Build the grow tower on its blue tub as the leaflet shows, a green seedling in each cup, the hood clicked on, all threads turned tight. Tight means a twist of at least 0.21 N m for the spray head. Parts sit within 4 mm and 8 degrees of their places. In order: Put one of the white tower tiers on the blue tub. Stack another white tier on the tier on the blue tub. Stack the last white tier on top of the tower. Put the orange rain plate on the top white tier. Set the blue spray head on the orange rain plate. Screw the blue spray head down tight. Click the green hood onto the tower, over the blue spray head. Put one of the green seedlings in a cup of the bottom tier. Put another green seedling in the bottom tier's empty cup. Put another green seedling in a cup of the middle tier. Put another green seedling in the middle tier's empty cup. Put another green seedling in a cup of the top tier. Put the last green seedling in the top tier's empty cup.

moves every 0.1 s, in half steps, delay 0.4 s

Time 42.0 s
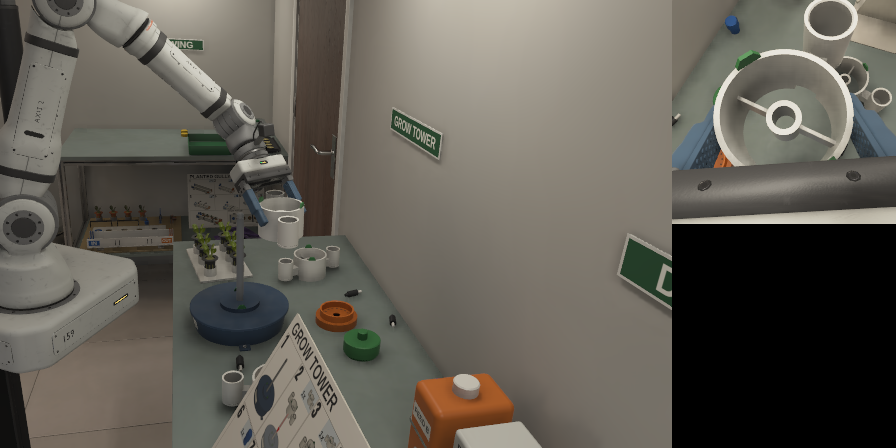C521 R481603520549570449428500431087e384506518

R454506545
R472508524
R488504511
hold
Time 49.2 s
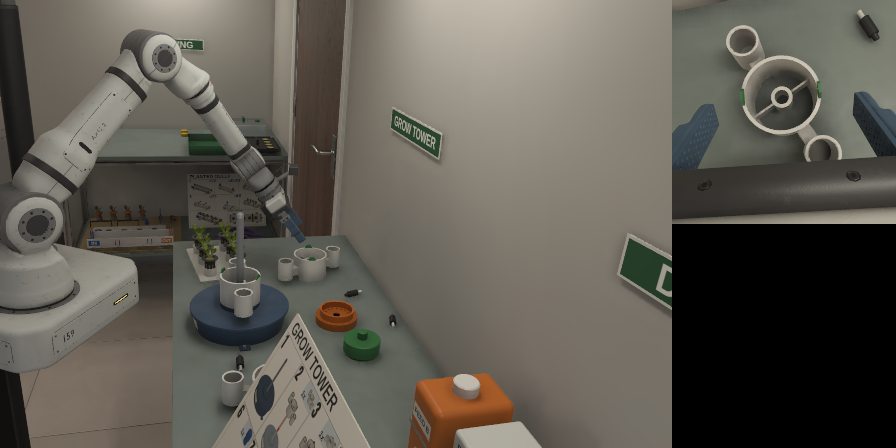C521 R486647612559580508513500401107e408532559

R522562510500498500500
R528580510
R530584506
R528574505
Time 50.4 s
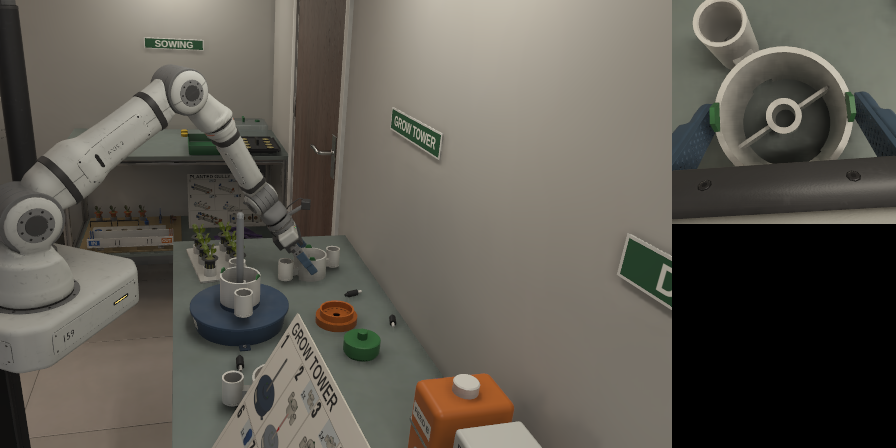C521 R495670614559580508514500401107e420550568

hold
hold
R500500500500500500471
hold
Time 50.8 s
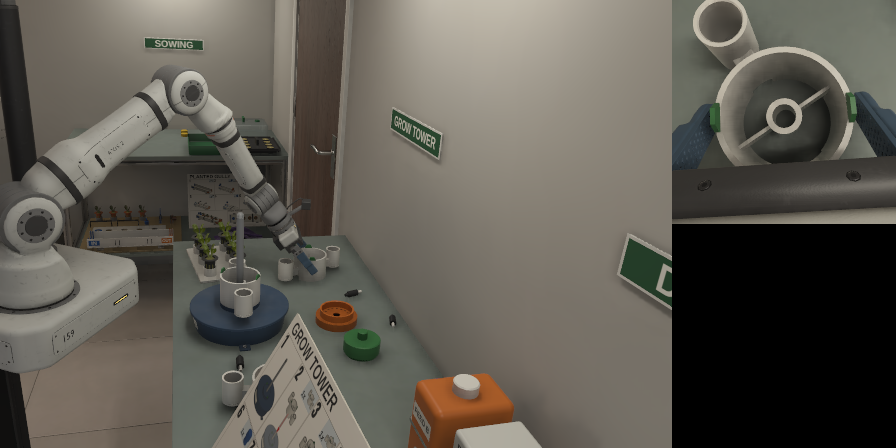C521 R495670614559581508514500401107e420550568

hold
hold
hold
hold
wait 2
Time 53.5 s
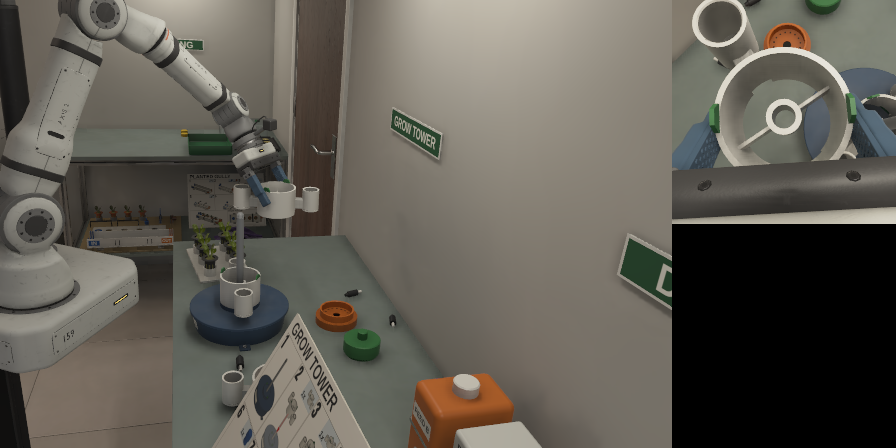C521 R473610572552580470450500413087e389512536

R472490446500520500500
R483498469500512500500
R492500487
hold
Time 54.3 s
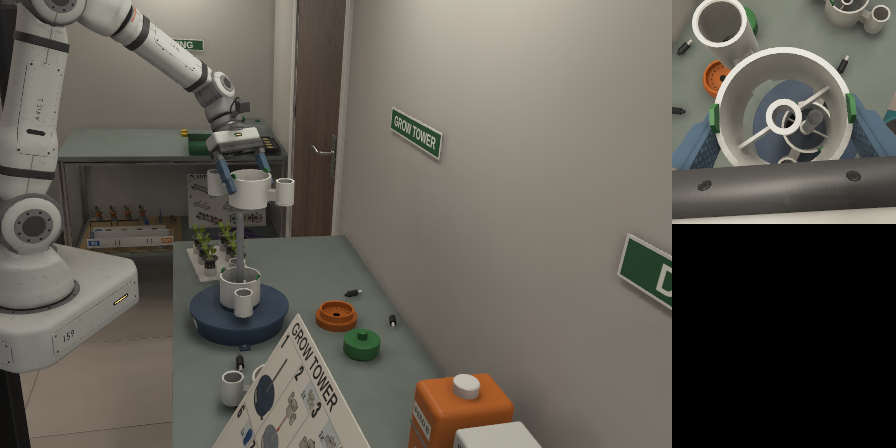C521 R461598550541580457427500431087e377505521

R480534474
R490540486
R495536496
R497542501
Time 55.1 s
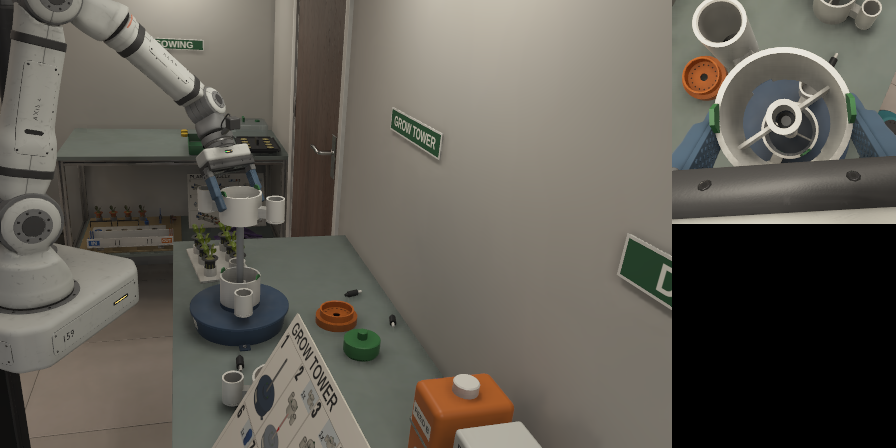C521 R456607545540580456427499432087e376505520

R499598502
R499576502
R499554502
R499534502
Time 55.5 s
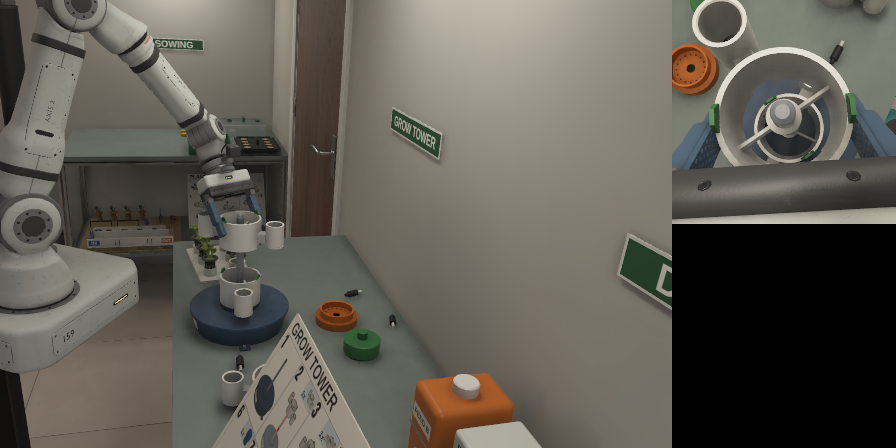C521 R457623545540580456427499432087e384508527

R499524502
R499514502
hold
hold
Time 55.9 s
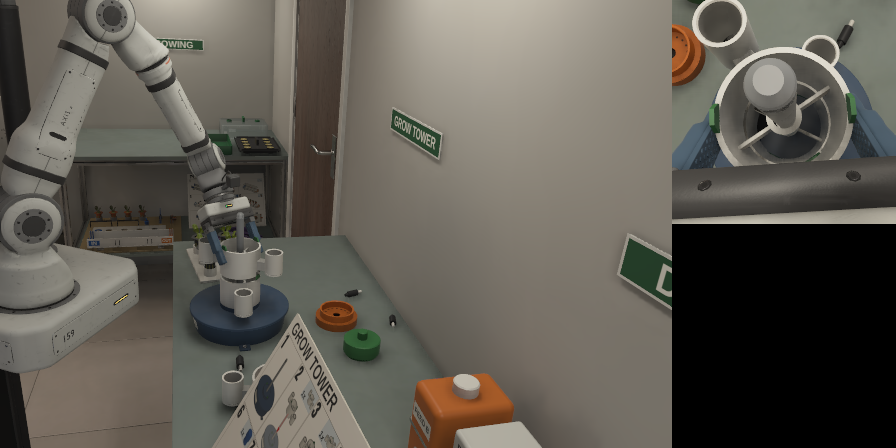C521 R456638545540581457427500432087e393513535

R500500500
hold
hold
hold
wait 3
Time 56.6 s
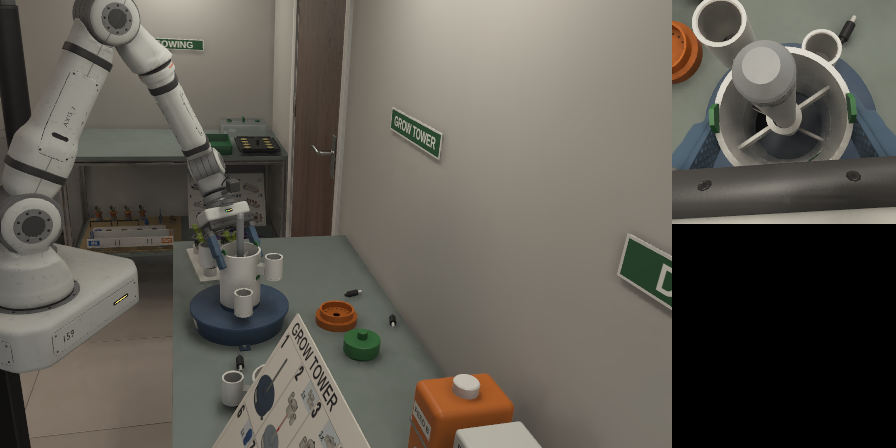C521 R456640545540581457427500432087e395514537

hold
R500500500500500500516
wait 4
R497492503
R490480509
R483458519
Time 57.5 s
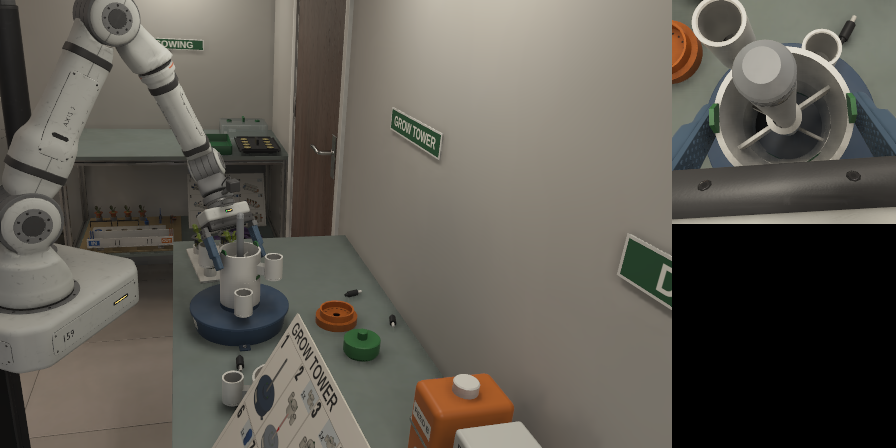C521 R456640545540581457427500432103e395514537

R476436526
R491426507500492500500
R517428476500480500500
R544440441503470499500
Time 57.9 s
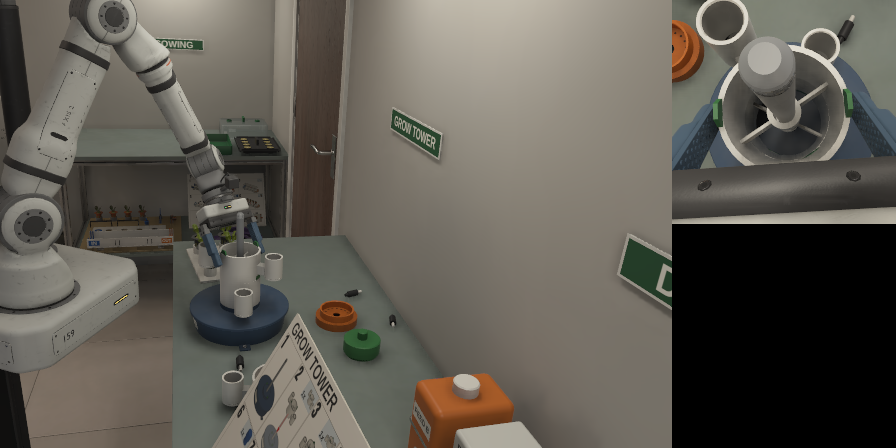C521 R455637546540581457427500432103e394513536

R558452425503464499500
R557470416503462499500
R554484413500460500503
R544500411500460500500
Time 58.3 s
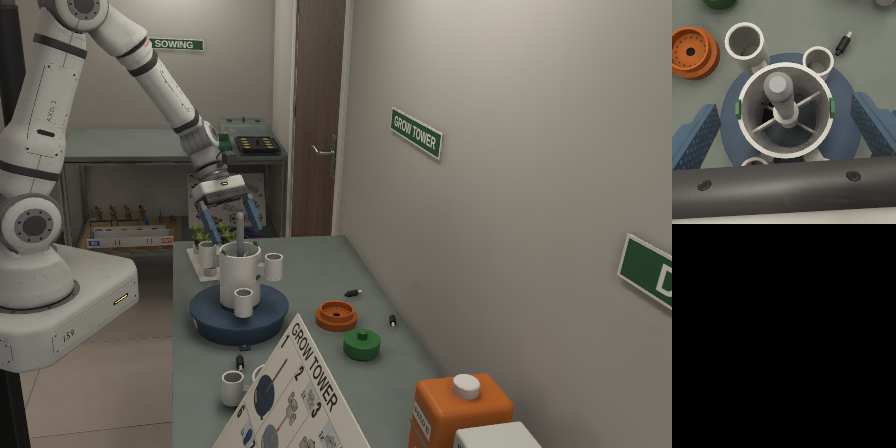C521 R456623545544581461433500425103e384508528

R536512411500460500500
R527524412499460502500
R522530412501462504500
R518534411500462506500
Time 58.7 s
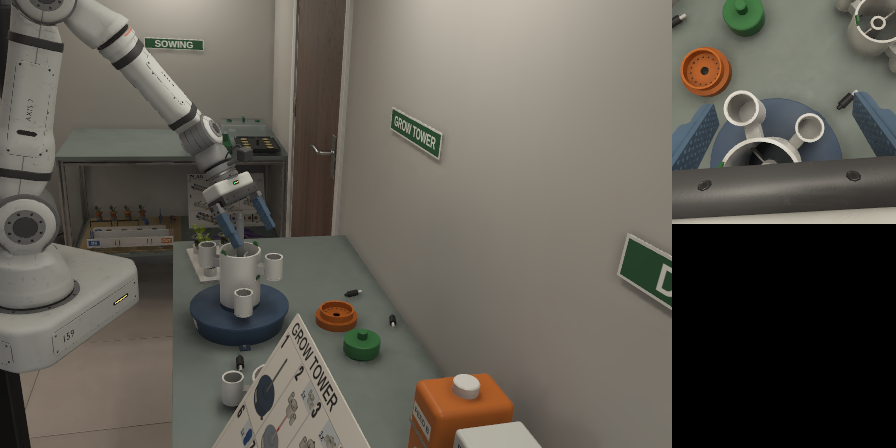C521 R467618528552581475455502411106e377505515

R514538412500462506500
R510544410499460504500
R508550410499460502500
R508554410499462497500
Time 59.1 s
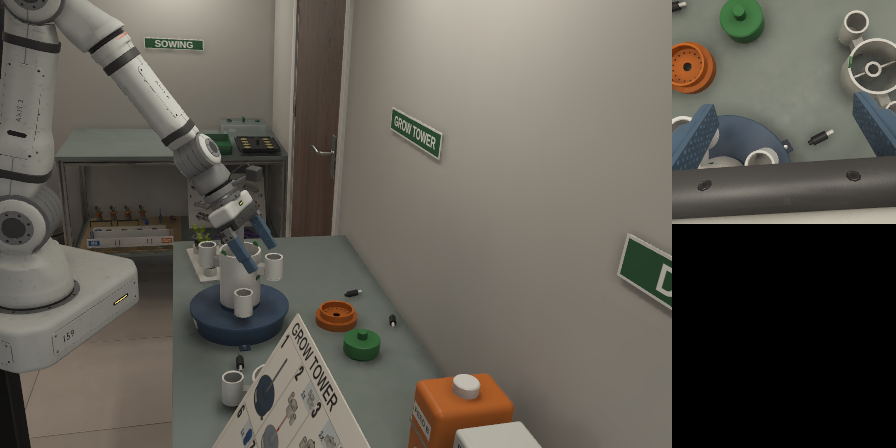C521 R472623511556583491481502402106e378504509

R508556412499462497500
R506554415497462497500
R505552419496464499500
R502542433498472499500
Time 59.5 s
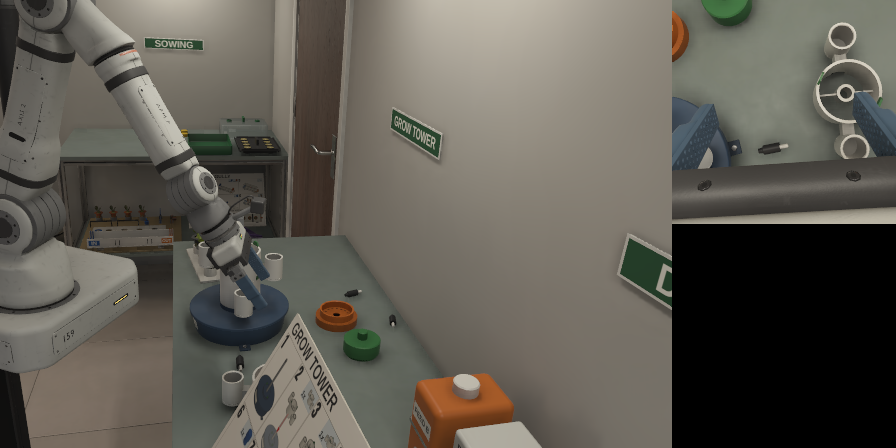C521 R474632493554584507509502400106e388507502

R499530453497480501500
R499516474
R499506491500496500500
hold
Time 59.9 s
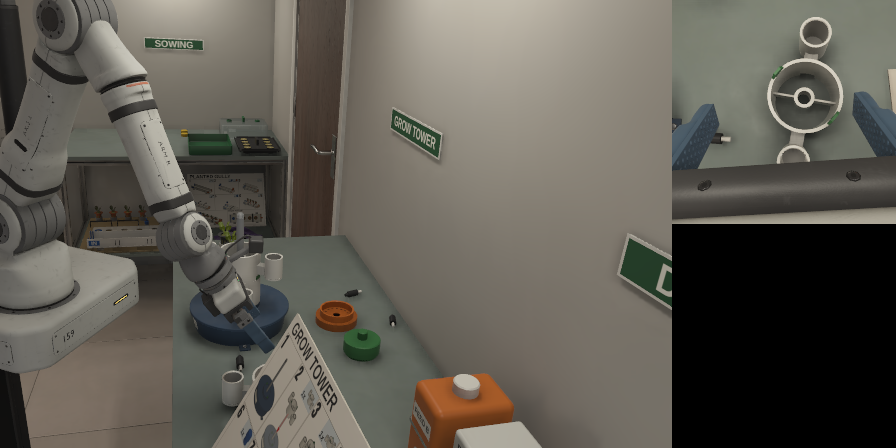C521 R475643476552583519534500406106e401513488

R500500500500500500500
hold
R502502501
R509516503
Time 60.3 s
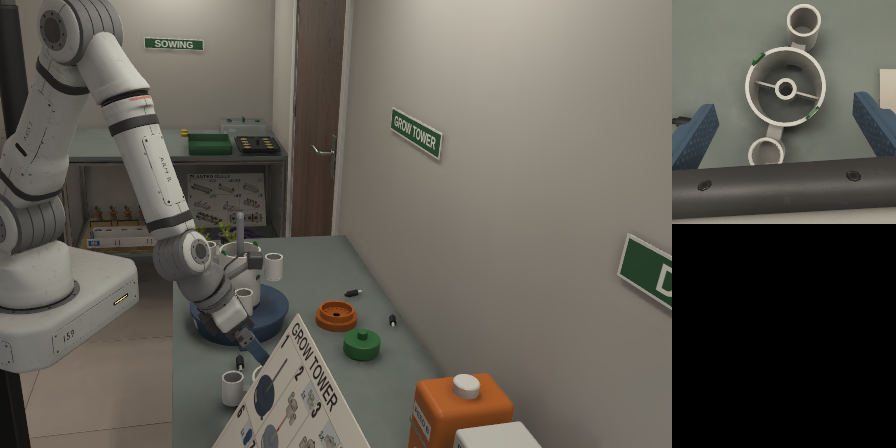C521 R475646472551583523541500409106e405517482

R518536509
R527562514
R531580515
R530584512
R524574510
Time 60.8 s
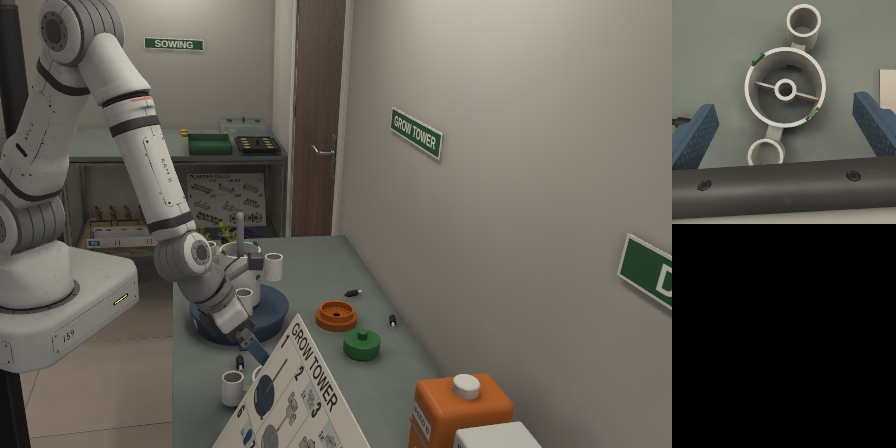C521 R476647472551583522540500408106e406517481

R516554508
R511534506
R506516502
R502504501
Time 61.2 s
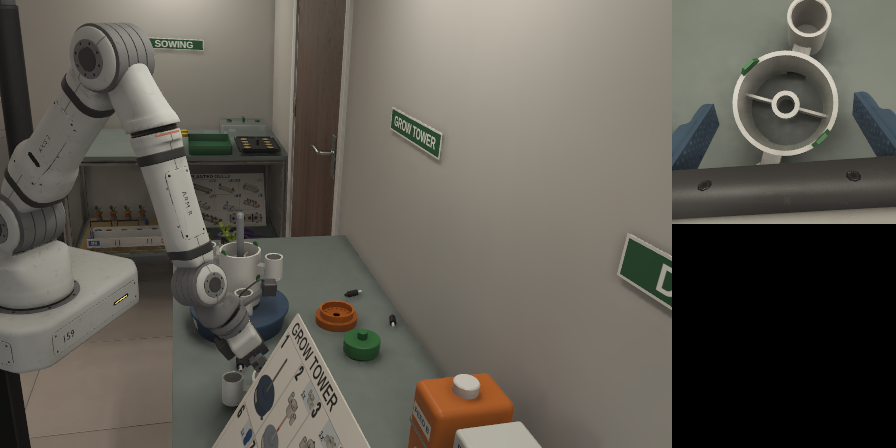C521 R482662475550583523540500409106e419527478

hold
hold
R500500500502500501472
hold
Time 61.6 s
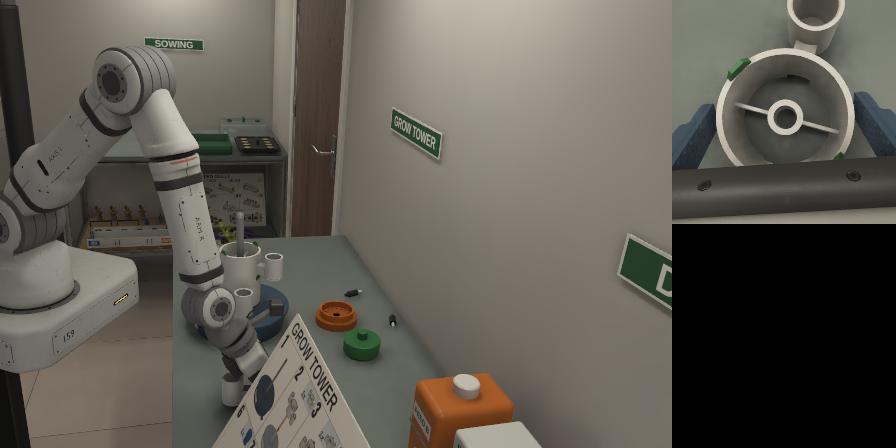C521 R484670476550583522540500409106e426533476

R500500500500500500500
hold
hold
hold
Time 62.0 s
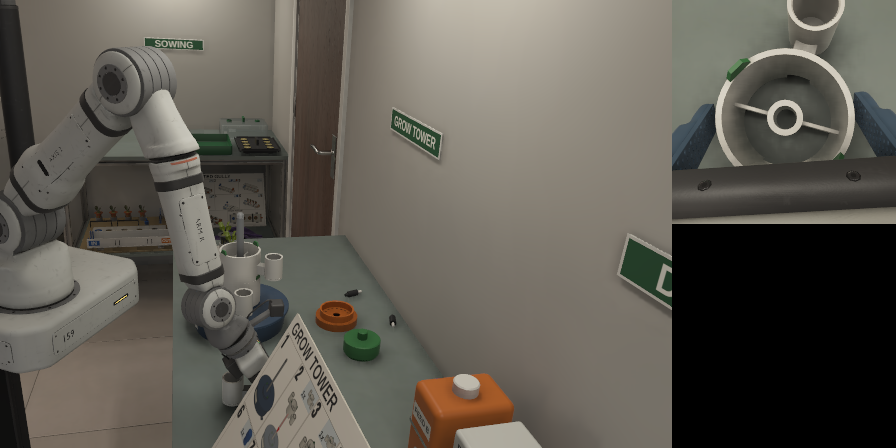C521 R484670476550583523540500409106e426533476

hold
R500488500
R500472500
R495448507500498500500
R489430519500494500500
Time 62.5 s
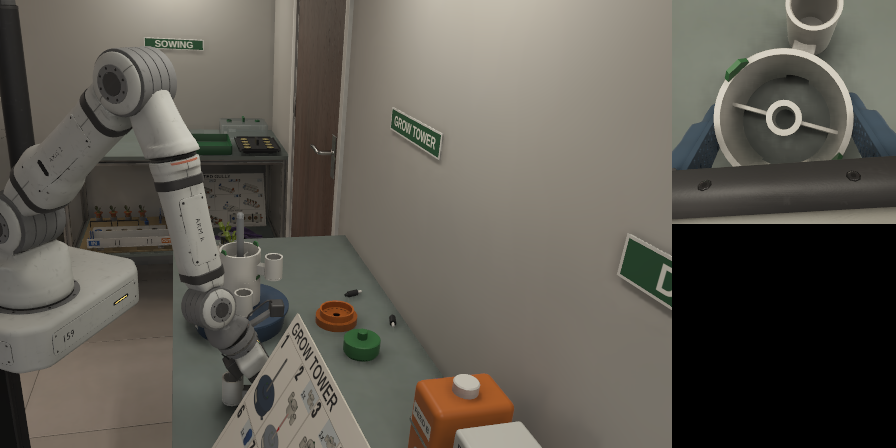C521 R484670476550583523540500409089e426533476

R480418538500488500500
R471414553500482500500
R465412564500480500500
R462412567500478500500
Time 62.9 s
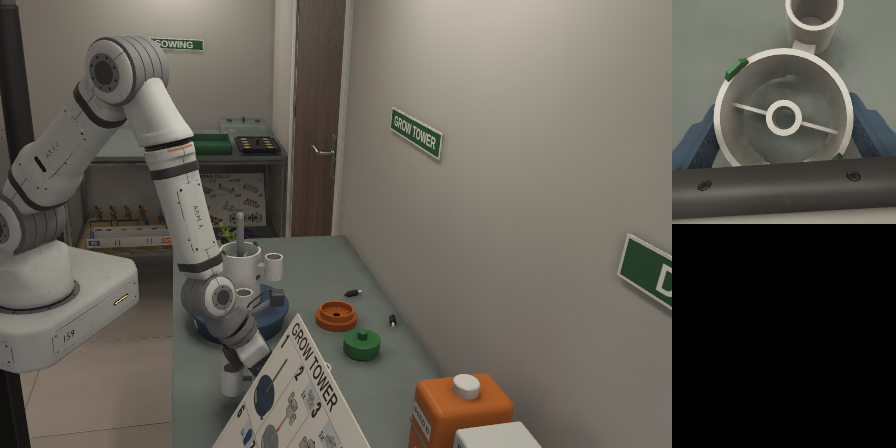C521 R484663477550583523541501409089e423530478

R461414569500478500500
R463414570501478498500
R463414570503478499500
R463414570502478501500
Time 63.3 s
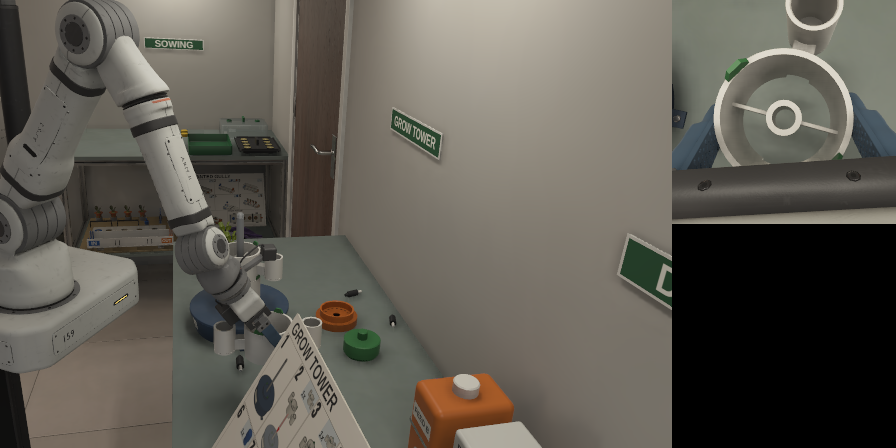C521 R478646487547583528551500414089e409518487

R463414570500478500500
R462414572500478500500
R460414571500476500500
R460416571502476501500
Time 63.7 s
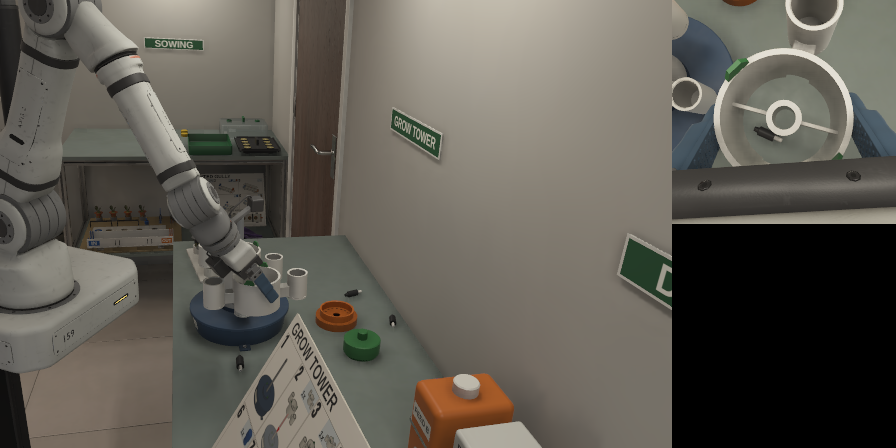C521 R470629501543583536564500423089e392508496

R461420575502476501500
R461424582503478499500
R464440585501476498500
R466460585500476500500
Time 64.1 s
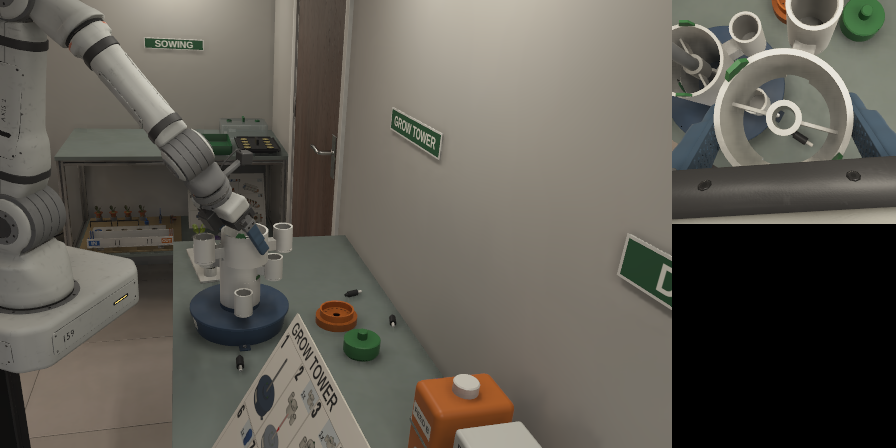C521 R463612515537583541575499434089e373504504

R474482575499480502500
R483498555500486500500
R491504533
R497504514502496501500
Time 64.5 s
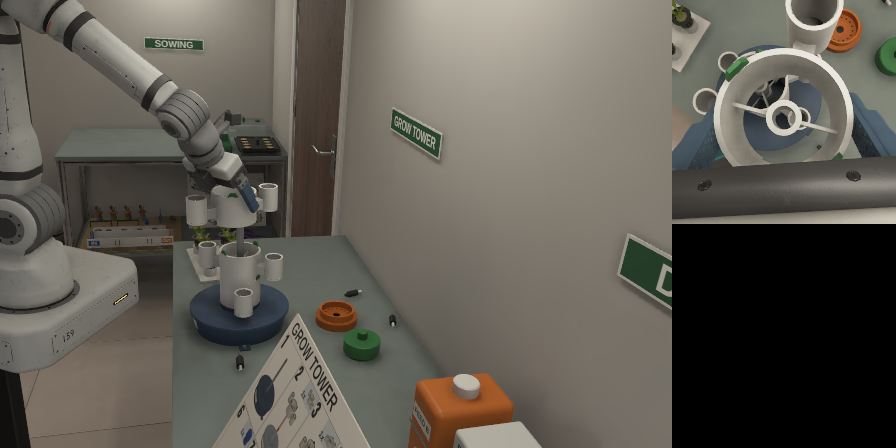C521 R455599531530583547585499447089e358503507

hold
hold
hold
R508502513
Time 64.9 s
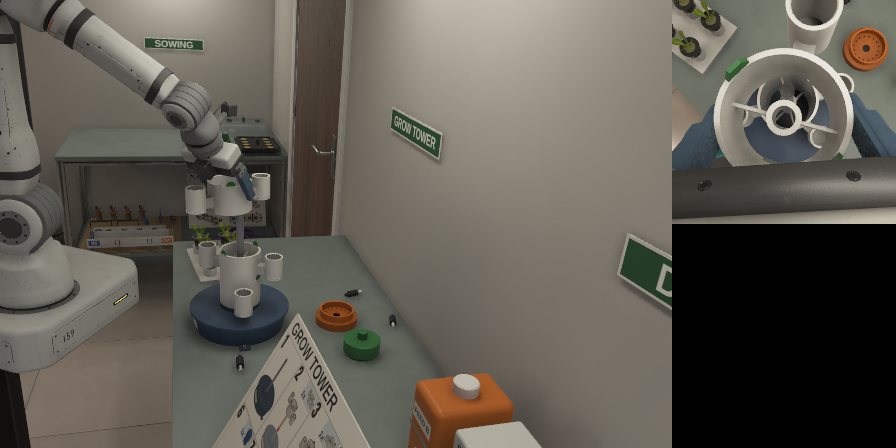C521 R452598541526583549589499454089e355503506

R519510526502500501500
R525522532
R522530529504500501500
R512534519
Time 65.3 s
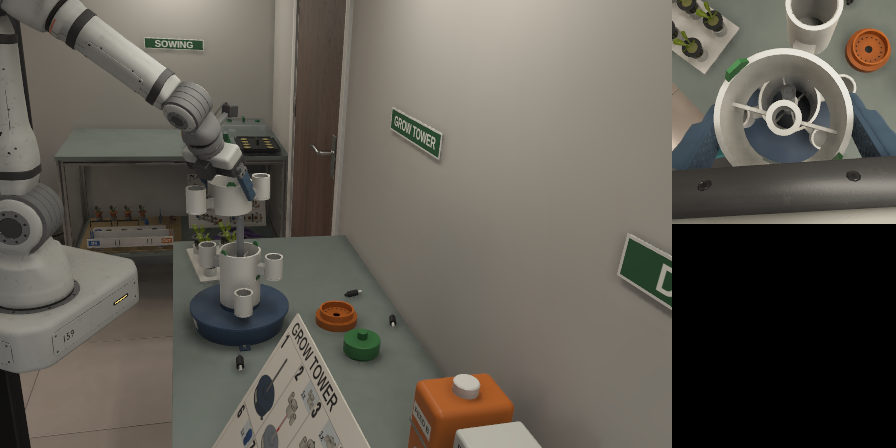C521 R452598541525583549589500455089e356503506

R504534508
R500536500
R499540497
R500556500
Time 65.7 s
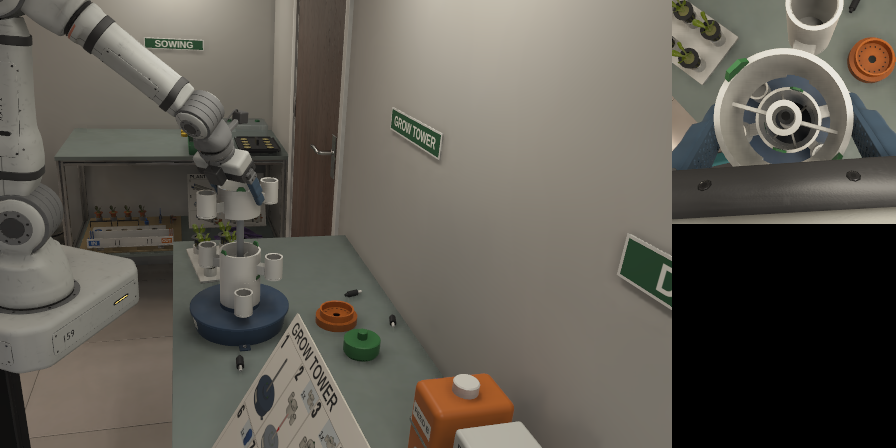C521 R456602547525583550589501455089e363503507

R500568500
R500562500
R500546500
R498532499
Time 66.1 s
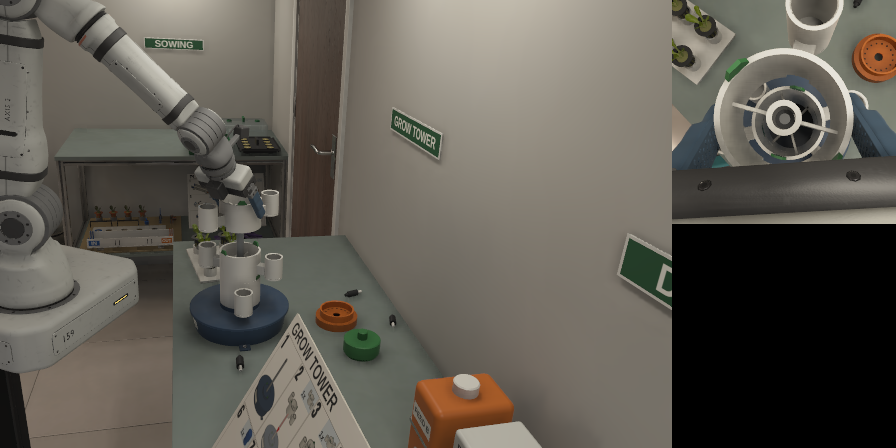C521 R456611548525583551589501454089e369503508

R498524499
R500512500
hold
hold
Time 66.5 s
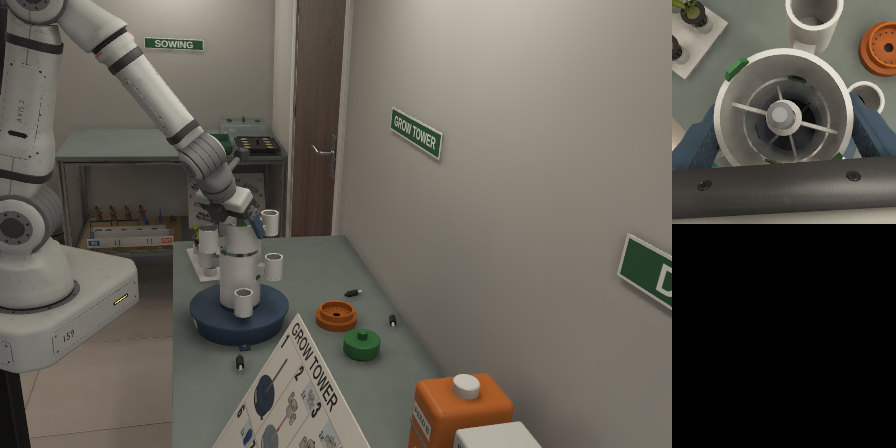C521 R456622548525583551589501454089e379505509

R502500501500500500500
hold
hold
R500500500
hold
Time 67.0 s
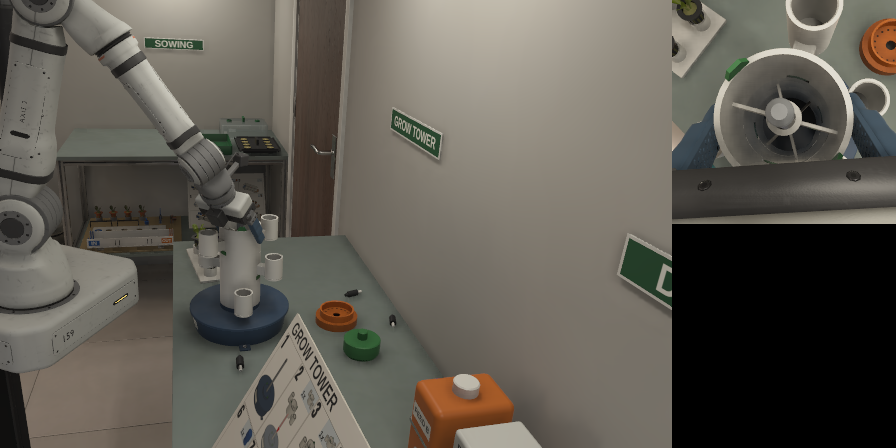C521 R456624548525583550589501454089e381505509

hold
hold
hold
R500500500500500500514
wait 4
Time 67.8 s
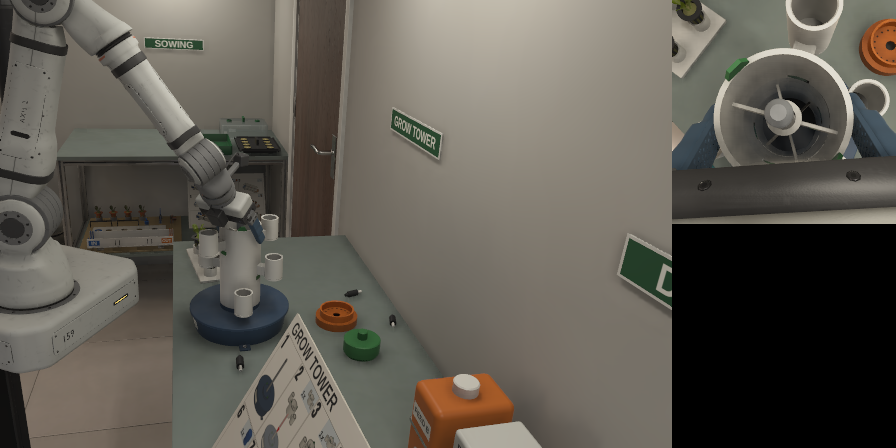C521 R456624548525583550589501454089e381505509

R498492495
R493478489499500502500
R488456479
R487434472
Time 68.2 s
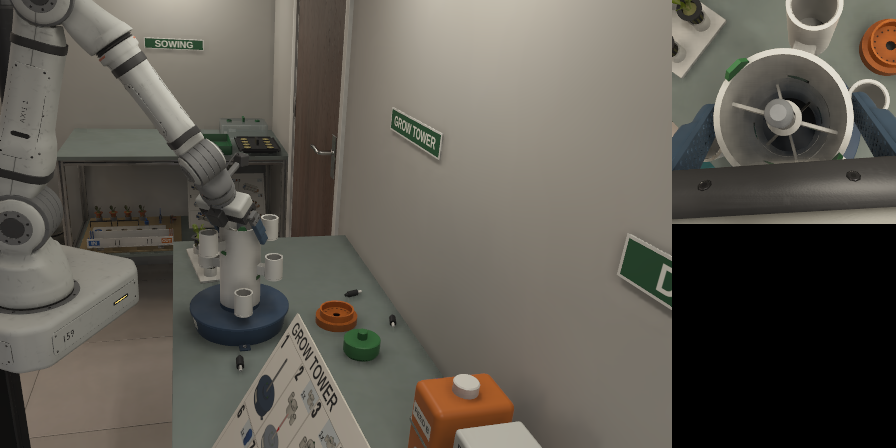C521 R456624548525583550589501454103e381505509

R507424473502502501500
R541426480504504501500
R579446494504506501500
R602470504504508499500
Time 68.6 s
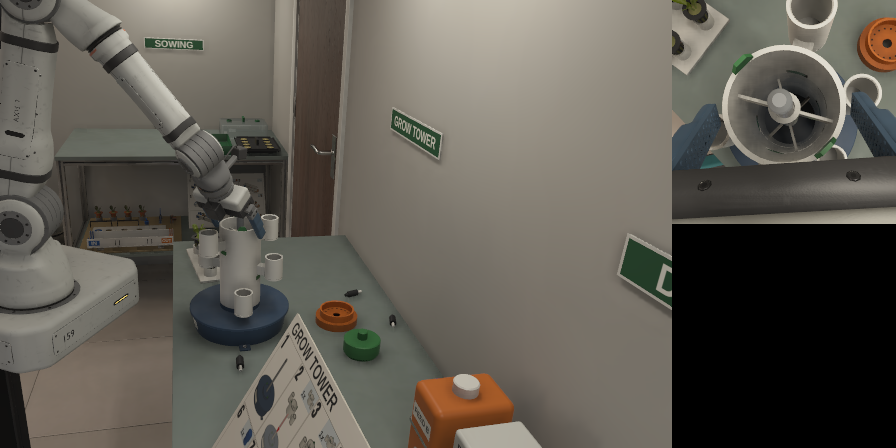C521 R455618545525583550589501454103e377504508

R607500508504508499500
R607530508503508499500
R600556505501508498500
R593572507
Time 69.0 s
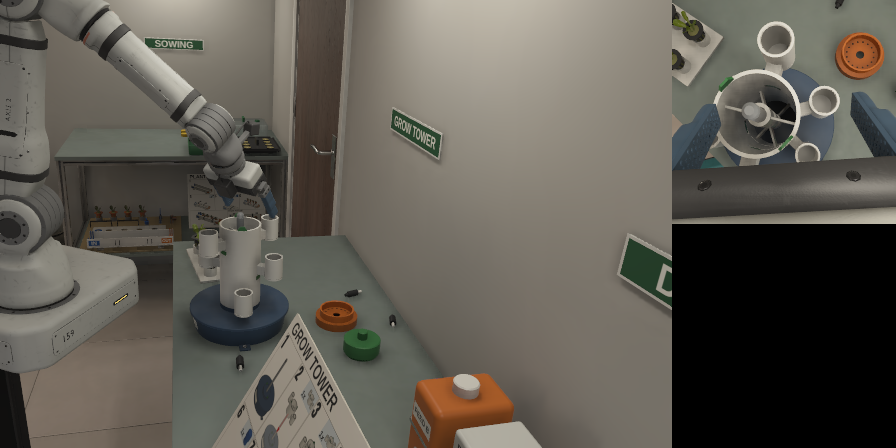C521 R462606542525582551588503452103e372503507

R581582509499506497500
R574590511499508497500
R565596514499508497500
R560600515499506496500
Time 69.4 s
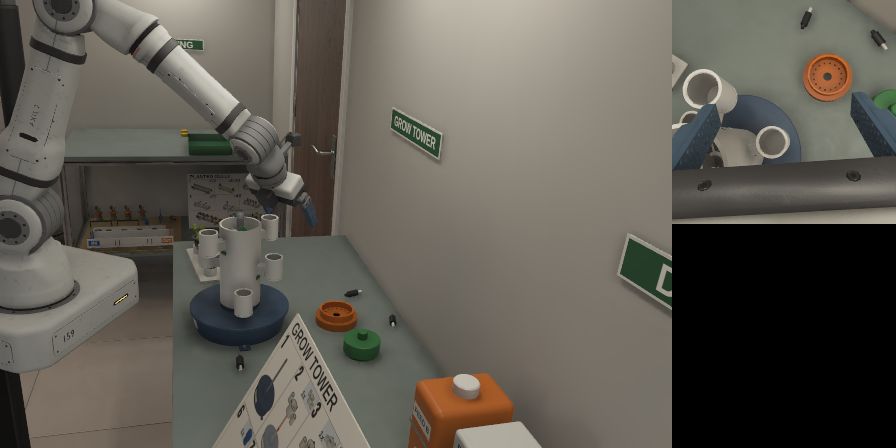C521 R485612543529581551585503447103e391508508

R550600513499506496500
R538598511499506497500
R523582508
R511560504
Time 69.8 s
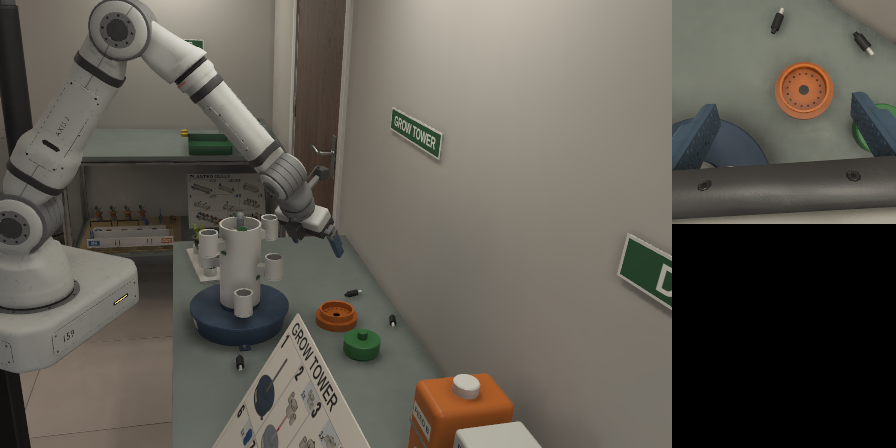C521 R500630545531581549583502444103e412517511

R504532499499502497500
R500512500
hold
R500500500
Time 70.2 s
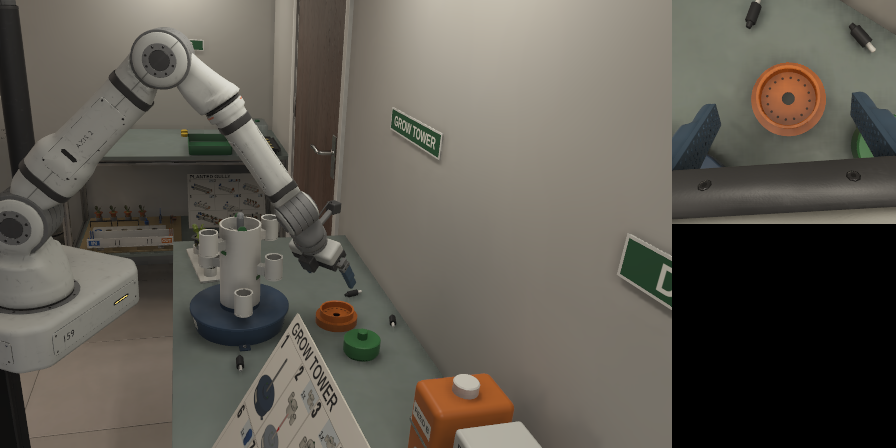C521 R507647547534581548581501441103e427528513

hold
R500502500500500500493
R502514505
R507532511
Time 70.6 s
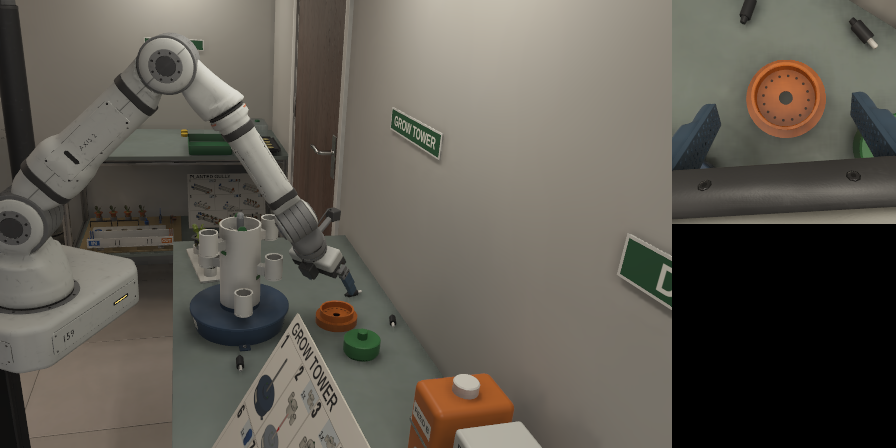C521 R507651548535581547581500441103e429530514

R514558520
R517572525499500502500
R517574525
R515562522
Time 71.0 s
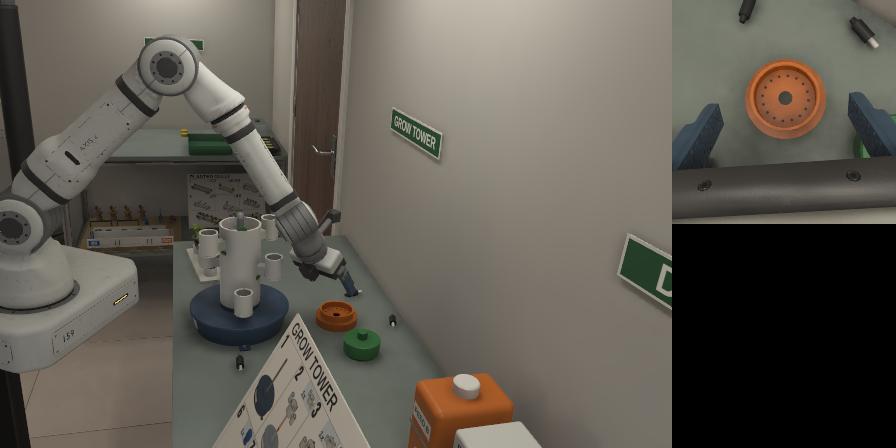C521 R508653548535581547581500441096e430531514

R510546514
R506530508
R502514505
hold
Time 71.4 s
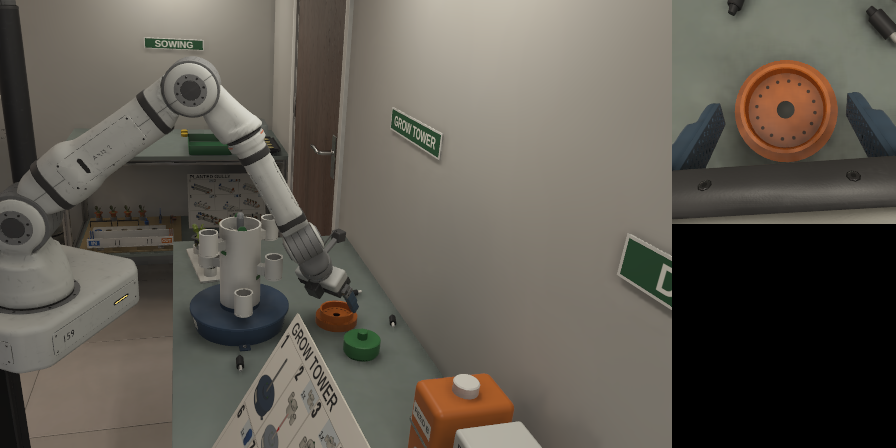C521 R511666553534581547581500441096e438540517

hold
hold
R501498498502500501472
hold
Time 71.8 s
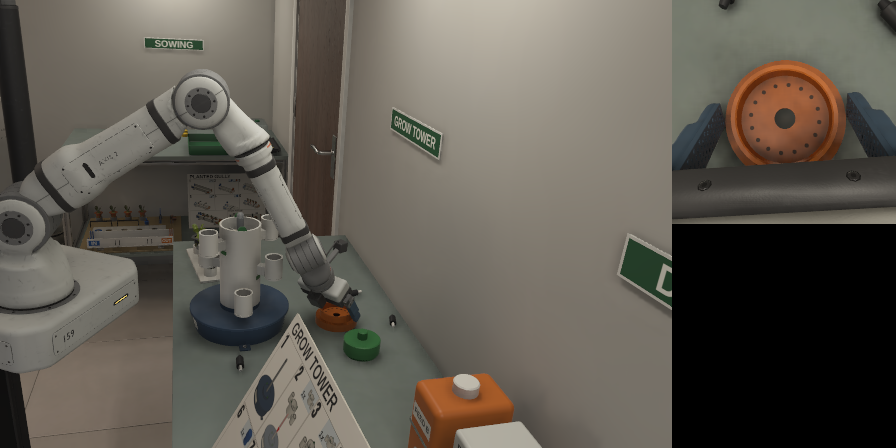C521 R512672554534581547581500441096e442546519

R500500500500500500500
hold
hold
hold
R500496500
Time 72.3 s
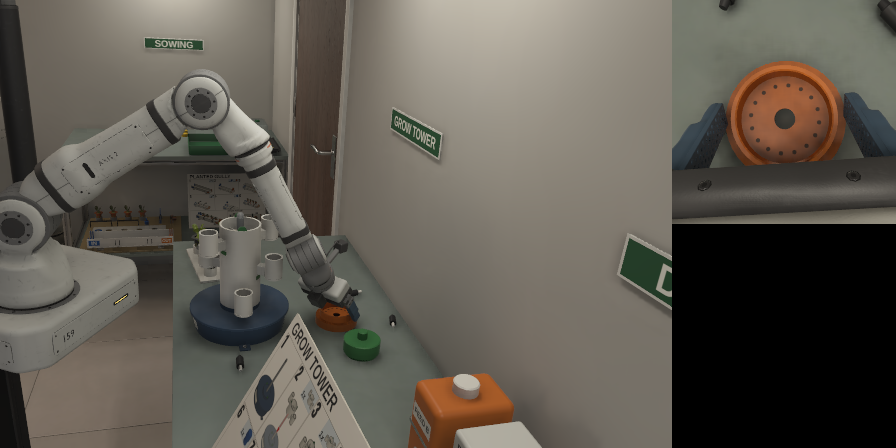C521 R512672554534581548580501441087e442546519

R500480500
R499458497500502500500
R498434495501510498500
R495420490503522497500
R493418485504532495500
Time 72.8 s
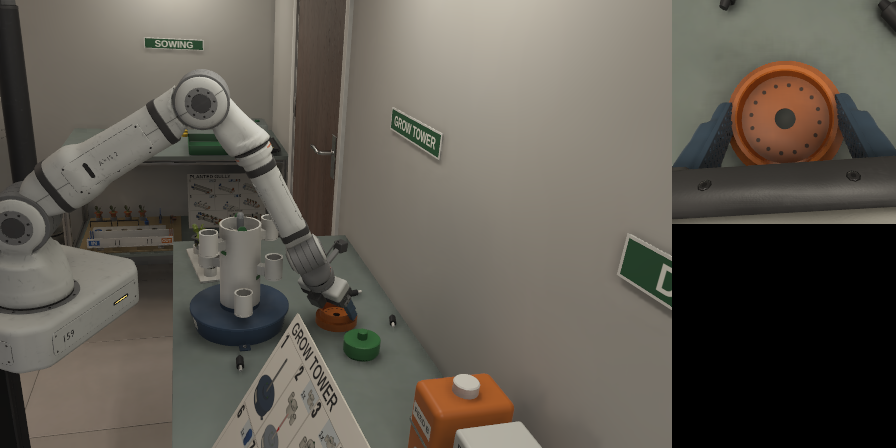C521 R512672554534581547580501441078e442546519

R488420481504538495500
R484422480501540496500
R479420482501540498500
R474418483500540500500
